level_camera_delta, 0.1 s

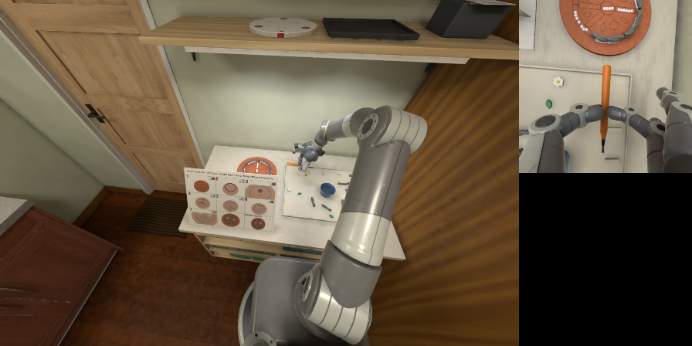R 230 741 665, -29 95 11, 11 -8 99, 4, tips 0 -15 158, 30 95 176, 0 12 161, -30 95 177. Base. Camera 1703, 0 77 63, 100 0 0

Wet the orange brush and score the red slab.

R551519508497501486496t500513492i500500500m500482489r500500500
